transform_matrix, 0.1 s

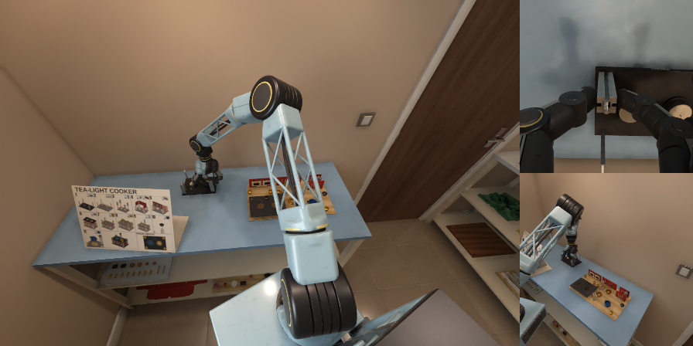R 791 63 957, 1 2 -100, 39 92 2, 16, tips 0 -21 176, 30 98 175, 0 18 178, -30 105 173. Base. Camera 12 165 1758, 63 -33 -70, -46 -89 0
matrix: -0.921 0.391 0.010 0.791 0.391 0.920 0.018 0.063 -0.002 0.020 -1.000 0.957; gripper: 0.016; thumb: 0.000 -0.021 0.176; index: 0.030 0.098 0.175; middle: 0.000 0.018 0.178; ring: -0.030 0.105 0.173
base: 0.000 0.000 0.000

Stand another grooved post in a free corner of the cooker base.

matrix: -0.921 0.390 0.010 0.791 0.391 0.920 0.018 0.063 -0.002 0.020 -1.000 0.958; gripper: 0.017; index: 0.030 0.098 0.176; middle: 0.000 0.019 0.178; ring: -0.030 0.102 0.173
